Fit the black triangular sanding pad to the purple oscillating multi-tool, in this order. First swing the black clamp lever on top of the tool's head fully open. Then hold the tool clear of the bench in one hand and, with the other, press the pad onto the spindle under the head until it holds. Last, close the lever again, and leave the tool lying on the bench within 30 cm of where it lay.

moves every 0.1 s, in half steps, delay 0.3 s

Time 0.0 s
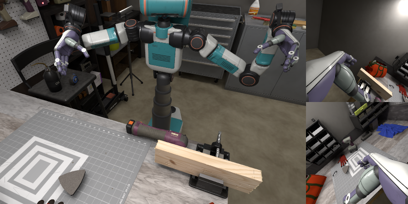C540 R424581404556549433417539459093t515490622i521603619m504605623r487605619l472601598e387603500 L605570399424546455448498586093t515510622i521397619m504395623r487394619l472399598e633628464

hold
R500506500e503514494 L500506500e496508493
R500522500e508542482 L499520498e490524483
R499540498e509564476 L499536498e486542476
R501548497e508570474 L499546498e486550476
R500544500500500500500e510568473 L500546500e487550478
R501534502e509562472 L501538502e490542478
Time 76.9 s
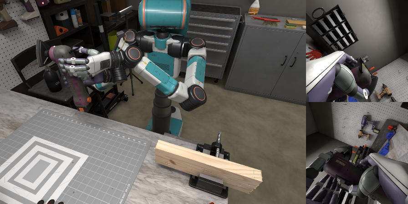C540 R425589394480465409402501521044t515515623i520574623m503573623r488573619l472573607e415655478 L429568393402484512513499599082t515501622i521403621m504404623r487403619l472405602e544624407

L549494497499500498500t500499500i500501500
L559492494500500496500e557486490
L544484495498502480500e557442483
L520472498493502460500
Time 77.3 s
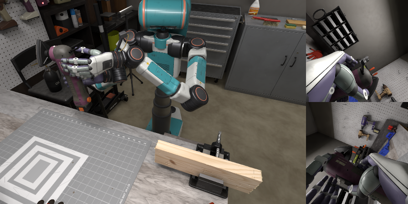C540 R425589394480465409402501521044t515515623i520574623m503573623r488573619l472573607e415655478 L432568393402484512513499599081t515501622i521405621m504405623r487404619l472405602e547625407

L501464497491502449500
Rt502540485r500496499 L493464500492502447500
L488466500492500447500
L486466499492500447500
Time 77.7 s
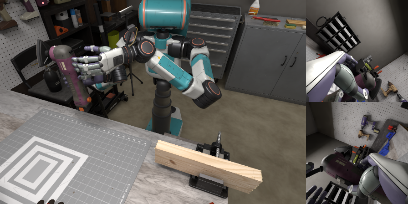C540 R425589394480465409402501521044t515515623i520574623m503573623r488573619l472573607e415655478 L441566391401500513513499599080t515500622i521406621m504405623r487404619l472405602e558613404

L483466498492502447500
L484466496491502449500
L487478478493502465500e458434527
L491492457496500481500
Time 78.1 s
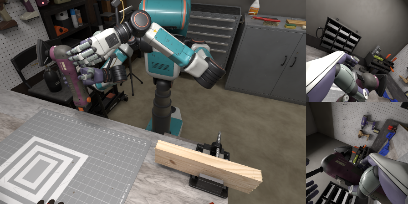C540 R425589394480465409402501521044t514515622i520574623m503573623r487573619l472573607e415655478 L438560390409540512513499599080t515500622i521406621m504405623r487404619l472405602e553587405

L504506456500500500500
L515516475501500513500
R500494500 L518522487502500520500
L517524497502500520500
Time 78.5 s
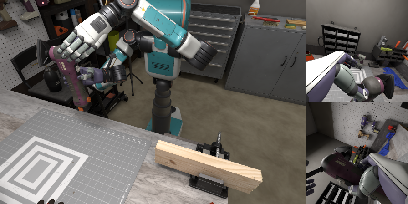C540 R425589394480465409402501521044t514515622i520574623m503573623r487573619l471573607e415655478 L436557384424564511514500599080t515500622i521406621m504405623r487404619l472405602e544573411

Rt506540485i501481496r500496500l500497500 L513528502502500520500
L506532503502500520500
R501490502 L499534503501500518500t496500499
L495532503501498518500t494499499
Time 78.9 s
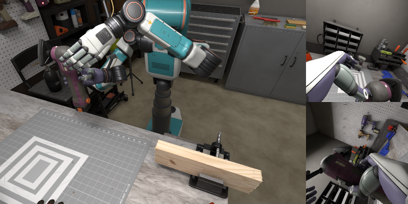C540 R425589394480465409402501521044t512515622i520574623m503574623r487574619l471575607e415655478 L438561380417554512515500599080t517500622i521406621m504405623r487404619l472405602e550582407

R503492501t507540485r501494499 L493524504503498517500
L490520503502500515500t497500500
L489514504501500513500
R501494502 L487510505501500513500
